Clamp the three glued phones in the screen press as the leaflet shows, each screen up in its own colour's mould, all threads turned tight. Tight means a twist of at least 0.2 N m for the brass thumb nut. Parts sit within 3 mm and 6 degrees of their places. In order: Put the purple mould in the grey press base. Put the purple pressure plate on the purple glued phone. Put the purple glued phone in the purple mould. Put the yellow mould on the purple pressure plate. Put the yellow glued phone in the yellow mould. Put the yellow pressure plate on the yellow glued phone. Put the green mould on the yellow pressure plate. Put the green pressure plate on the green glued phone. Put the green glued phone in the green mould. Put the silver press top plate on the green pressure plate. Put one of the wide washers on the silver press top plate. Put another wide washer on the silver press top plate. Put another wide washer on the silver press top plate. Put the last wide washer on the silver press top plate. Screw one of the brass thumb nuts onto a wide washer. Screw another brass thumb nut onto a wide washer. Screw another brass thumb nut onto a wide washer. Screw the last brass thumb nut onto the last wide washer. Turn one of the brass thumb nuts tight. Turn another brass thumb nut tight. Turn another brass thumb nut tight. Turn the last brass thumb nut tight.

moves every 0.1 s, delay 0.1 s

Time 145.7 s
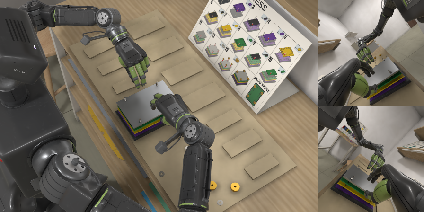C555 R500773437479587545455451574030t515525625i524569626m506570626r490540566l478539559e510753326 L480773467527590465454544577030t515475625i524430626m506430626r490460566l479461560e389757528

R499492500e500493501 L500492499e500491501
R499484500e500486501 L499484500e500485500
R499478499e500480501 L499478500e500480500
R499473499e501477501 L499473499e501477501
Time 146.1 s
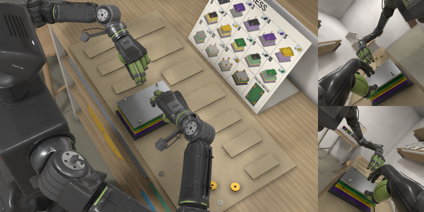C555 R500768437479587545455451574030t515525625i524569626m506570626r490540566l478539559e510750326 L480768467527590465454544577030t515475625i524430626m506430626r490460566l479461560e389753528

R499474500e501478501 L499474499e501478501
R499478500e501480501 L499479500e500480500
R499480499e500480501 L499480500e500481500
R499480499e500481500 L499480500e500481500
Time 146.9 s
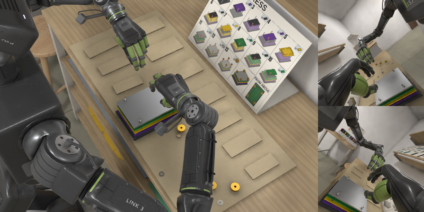C555 R500749437479587545455451574030t515525625i524569626m506570626r490540566l478539559e511732326 L480749467527590465454544577030t515475625i524430626m506430626r490460566l479461560e390735528

R499485499e500483501 L499485500e500483499
R500491500e499488501 L499491499e499488499
L499497499
R499499499
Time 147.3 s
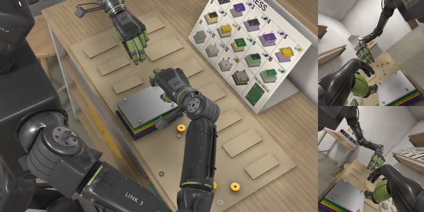C555 R500744437479587545454451574030t515525625i524569626m506570626r490540566l478539559e510724326 L480744467528590465454544577030t515475625i524431626m506430626r490460566l479461560e389728528

hold
hold
hold
Rt500498500i500503500m500499499
R499499500t499490501i498512502m499489492
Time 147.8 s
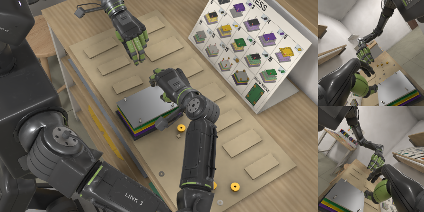C555 R500744437479587545455451574030t515525625i524569626m506570626r490540566l478539559e510724326 L480744467527590465454544577030t515475625i524430626m506430626r490460566l479461560e389728528

Rt499477501i496525501m499480477
Rt500469499i494528498m500477460
Rt501474497i494523496m501487462
Rm501497477
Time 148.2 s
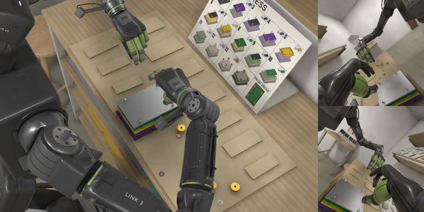C555 R500744437479587545455451574047t514508626i521589628m505552608r490540566l478539559e510724326 L480744467527590465454544577030t515475625i524430626m506430626r490460566l479461560e389728528

Rm501500490
Ri499500500
Rt500501500
R502504497498499499500t500515501i499488502 L498502505501499501500
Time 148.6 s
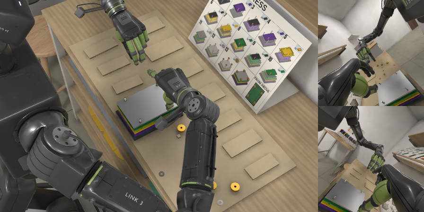C555 R500744437479587545455451574072t515488623i516606624m506544575r490540566l478539559e510724326 L480744467527590465454544577030t515475625i524430626m506430626r490460566l479461560e389728528

R507511494495498498500t500516499 L495506513503498502500
R513521491492497496500t500514495i500488499 L492512524506496504500
R519530488489496494500t500510489i500489491 L489517535508495506500
R523536486487495493500t500511485i500488486 L487520541509494508500
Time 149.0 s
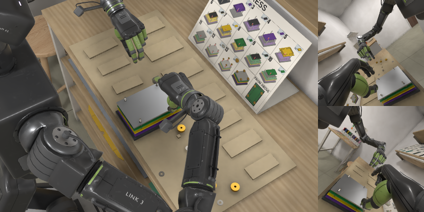C555 R503749434480590538451457576048t515505622i515592625m506544575r490540566l478539559e511724327 L478748473525592470450539577030t515475625i524431626m506430626r490460566l479461560e386726529

R524538484487494492500t501512488i501489485 L487522543509493508500
R524539484487494491500t501513493i501490491 L486523543509493509500
R524540483486494491500t501508497i502490496e505500512 L486523544509493510500
R523539484487495491500i501494499e505500513 L487521542509493509500
